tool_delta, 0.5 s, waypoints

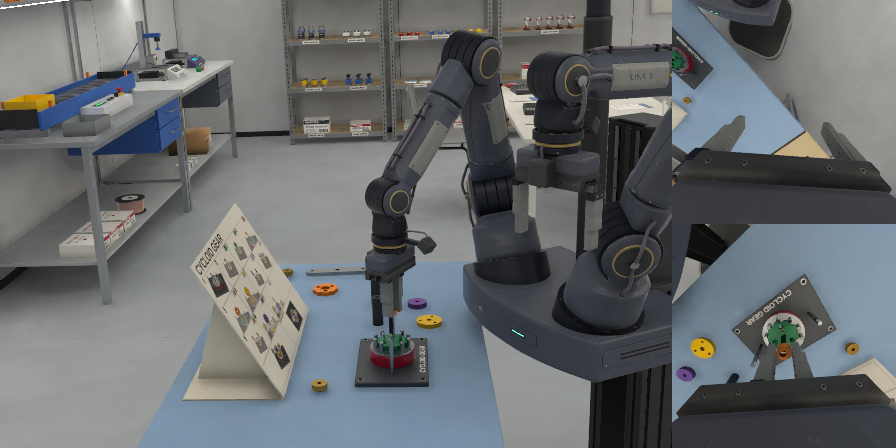R 77 653 1556, 0 100 0, -58 0 -82, 21. L 298 392 1188, 0 100 0, 64 0 -76, 110. Base. Camera 775, -1 29 96, 100 5 0

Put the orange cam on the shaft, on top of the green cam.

R500500505500500500496 L500500500500500500500 B500500500
